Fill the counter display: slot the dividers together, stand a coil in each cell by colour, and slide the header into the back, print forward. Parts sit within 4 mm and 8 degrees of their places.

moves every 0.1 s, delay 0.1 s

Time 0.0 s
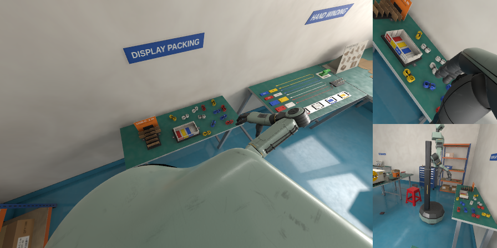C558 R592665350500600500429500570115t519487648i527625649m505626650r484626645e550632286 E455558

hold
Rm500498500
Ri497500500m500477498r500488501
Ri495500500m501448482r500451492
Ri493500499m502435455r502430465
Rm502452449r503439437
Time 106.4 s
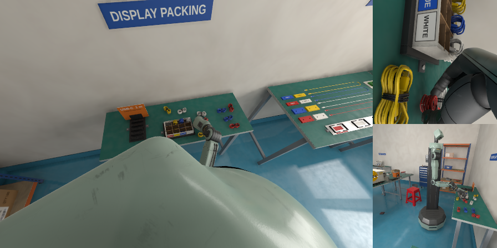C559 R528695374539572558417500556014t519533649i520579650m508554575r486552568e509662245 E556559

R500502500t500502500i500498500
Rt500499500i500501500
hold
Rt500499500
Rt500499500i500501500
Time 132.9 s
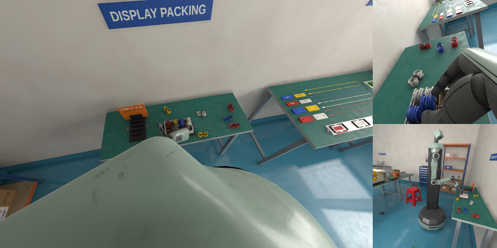C559 R490675358496560580600504503016t519532649i520581650m508554576r486552568e510662241 E556559

R497514513486500497500
R497518515483500496500
R498517510489500497500
R499513503
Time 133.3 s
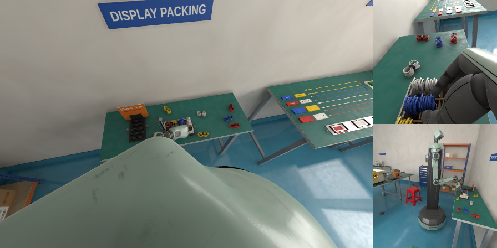C559 R489683363499574567600499502016t519532649i520581650m508554576r486552568e504662250 E556559

R500506499
hold
hold
hold
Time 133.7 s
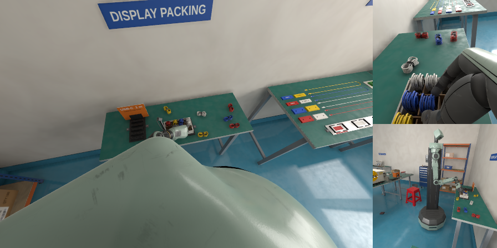C559 R489685363499574567600499502016t520532649i520581650m508554576r486552568e504662250 E556559

Rt500504499i500496499
Rt500499500i500499500
Ri500501500
hold
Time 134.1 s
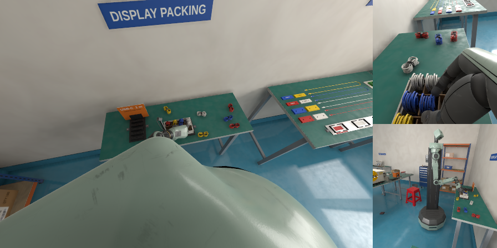C559 R489685363499574567600499502018t519530649i520581650m508554576r486552568e504662250 E556559

Rt500499500i500501500
Ri500501500
Rt500497500i500503500
Rt500498500i500502500
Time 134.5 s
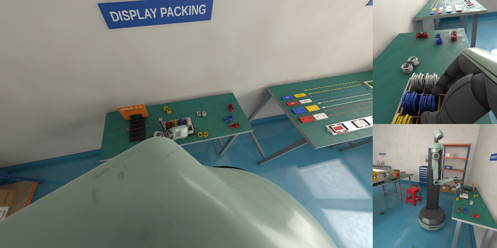C559 R489685363499574567600499502020t519529649i520583650m508554576r486552568e504662250 E556559

Rm500499504r500498503
Rm500498508r500497507
R501499500m500498509r500497508
R501496500m500499508r500498507
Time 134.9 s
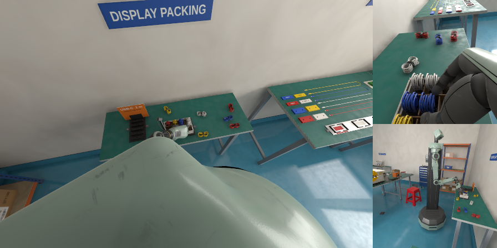C559 R489685363499574567600499502021t519528649i520584650m508552583r486549574e504662250 E556559

R502494500m499500506r500500505
R502494500m499500503r500500504
R502494500m500501502
R502494501
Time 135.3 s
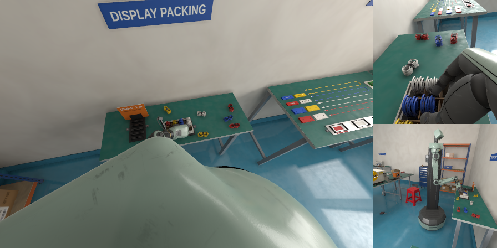C559 R490682363499574567600499502021t519528649i520585650m508552588r486548579e504662250 E556559

R500489502499498501500
R498480505498495502500
R494477514496490506500
R488482528493483511500
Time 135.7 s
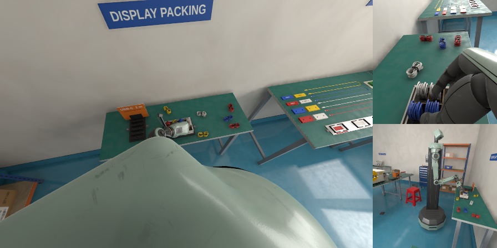C559 R488675366490576564599504511022t519528649i520585650m508553589r486548580e503662253 E556559

R482488539492479513500t500498500i499502500
R478497547494477511500
R476506551498475507500
R477515550501473501500
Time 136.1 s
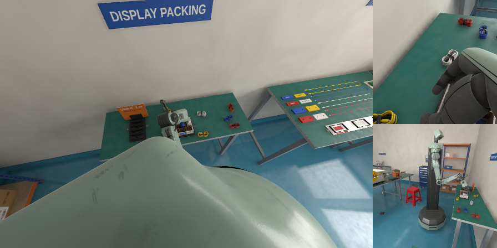C559 R477673385458578547588521543024t519526649i519586650m508553589r486548580e500659267 E556559

R481521545503474498500
R488523532502480499500
R493521519501487501500
R497513508501493501500
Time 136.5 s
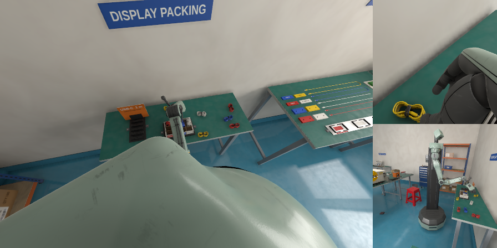C559 R470682399446577533570519568024t519526649i519586650m508553589r486548580e501657275 E556559

hold
hold
hold
hold
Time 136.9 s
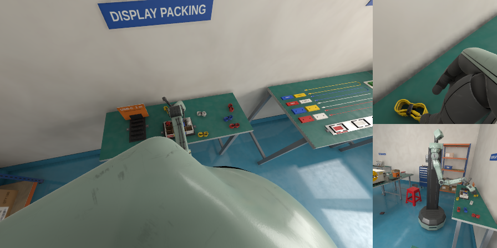C559 R470683400445577533569519570024t519526649i519586650m508553589r486548580e501657276 E556559

R500501500
R499501500
hold
R500501500
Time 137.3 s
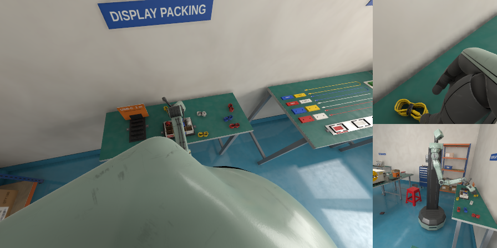C559 R470684400446577533569519570024t519526649i519586650m508553589r486548580e501657276 E556559

hold
hold
R499501500
R495509502
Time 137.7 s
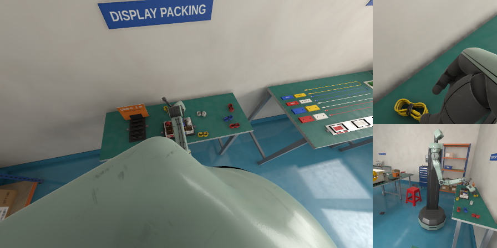C559 R470684400446577533569519570024t519526649i519586650m508553589r486548580e501657276 E556559

R491517505
R490520507500501500500
R490519506
R492515504
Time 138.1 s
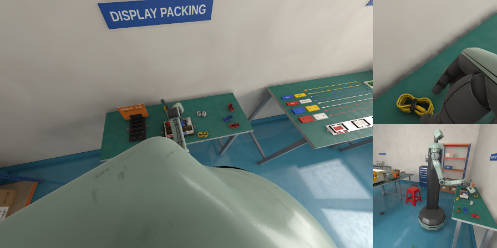C559 R466692403446577533570519569024t519526649i519586650m508553589r486548580e500656277 E556559

R495511503t500502500i500498500
R497507502t500506500i500495500
R498504501i501495500
Rt500505500i501495500
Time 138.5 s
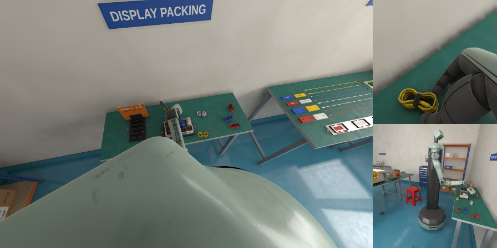C559 R464696404446577533570519569018t519530649i520583650m508553589r486548580e499656278 E556559

Rt500504500i501495500
Rt500501499i500497499
Rt500504499i500496499m500500498r500500498
Rt500503499i500497499m500500496r500500496
Rt500505499i500496499
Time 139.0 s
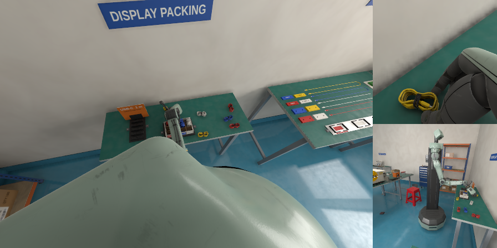C559 R464696404446577533570519569016t519531648i520581650m508553588r486548579e499656278 E556559

Rm500500496r500500496
Ri501495499m500500496r500501497
hold
R500499500t501505499r500501498
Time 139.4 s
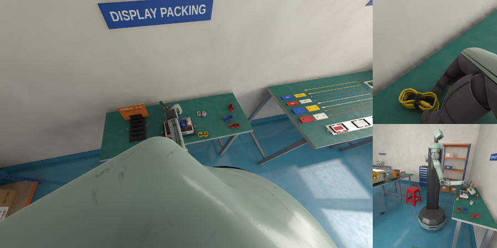C559 R464696404446577533570519569016t519532648i520581650m508553583r486549574e499656278 E556559

Rm500500499
Rm500500499
Rr500500499
Ri500494499m500500499
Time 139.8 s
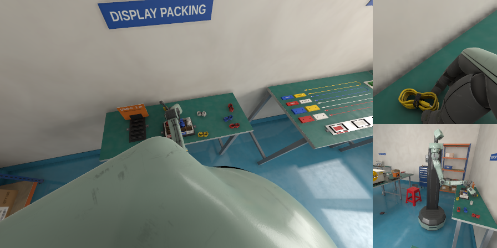C559 R464696404446577533570519569016t520532648i520581650m508553581r486550572e499656278 E556559

R502494500501498498500t500506499m500500498r500501499
R505484500503494494500r500501499
R509476497506489488500i501494499
R513473490509482483500r500500499
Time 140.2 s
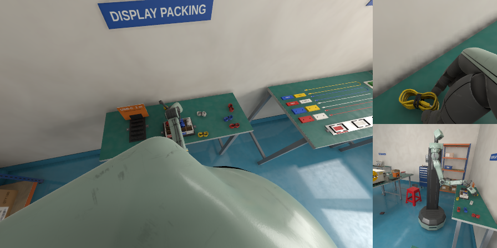C559 R466690403451581532564509576015t520532648i520581650m509553579r486551571e500656277 E556559

R514472484511478481500i501493499m500500499r500500499
R511472477512477481500t501507499i501492498r500500498
R509472472512477482500t501508499i501491498m500501498r500501498
R507474469512477482500m500501498r500501498
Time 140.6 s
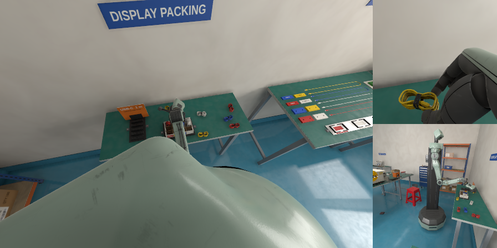C559 R472677394465588533533479592015t520532649i520580650m509553578r486551569e504660265 E556559

R505475467513478482500i501492498m500501498
R503477465514478482500
R502481466515479481500r500500499
R501484469515481481500
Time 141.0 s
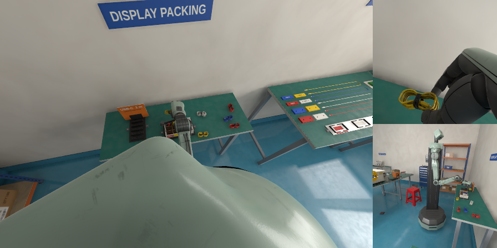C559 R475667379479588543492455589016t520532649i520580650m509554576r486552568e507662250 E556559

R500488472514482481500
R500491474513483481500
R501493476513484481500
R501495478513485482500
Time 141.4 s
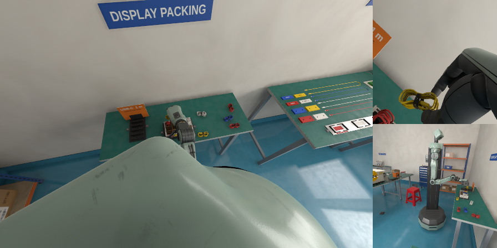C559 R476662368492582557456446571016t520532649i520580650m509554576r486552567e509662236 E556559

R500497480513485482500
R500499482512485481500
R501501485512486481500
R502502486512486482500
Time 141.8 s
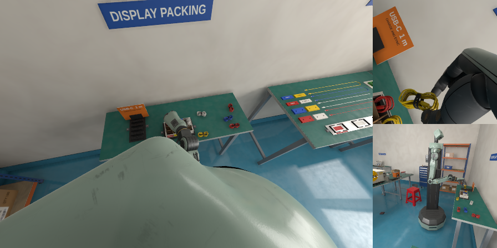C559 R476661361499570571427451548016t520532649i520580650m509554576r486552567e510661227 E556559

R502504487511486482500
R503506490511486481500
R503508491511485481500
R503511493511485481500
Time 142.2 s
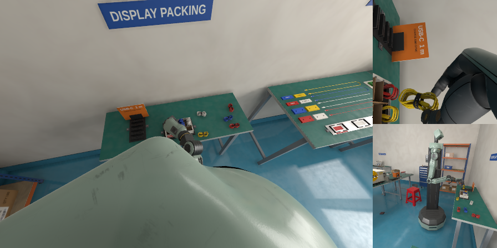C559 R477663356500556583408468522016t520532649i520580650m509554576r486552567e509660222 E556559

R504512496511485481500
R504515498509486483500
R503519499506490487500
R502516500504494492500
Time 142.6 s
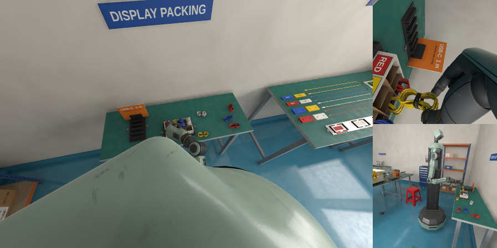C559 R479669355496544590400491499016t520532649i520580650m509554576r486552567e507660222 E556559

R501508500
hold
hold
R498502506499501498500
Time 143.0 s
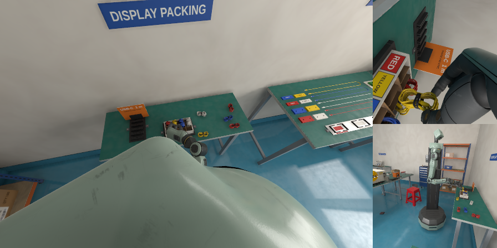C559 R479671355495543590400494497016t520532649i520580650m509554576r486552567e507660223 E556559

R496506510499502497500
R497507507499502498500
R500506501
R501503494
